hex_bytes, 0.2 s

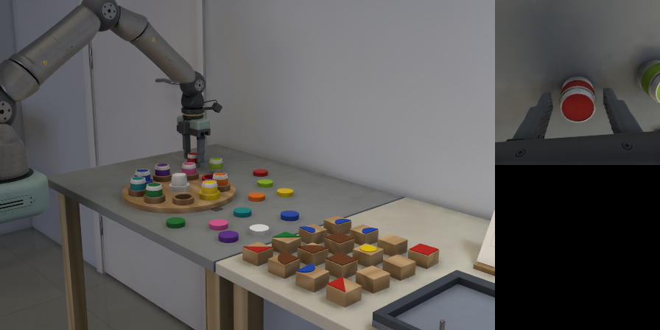R -164 490 1901, 0 100 0, 66 0 -75, 58. Camera 522, 0 26 97, 100 0 0

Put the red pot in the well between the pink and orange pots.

7FE7FF80E80080080079B
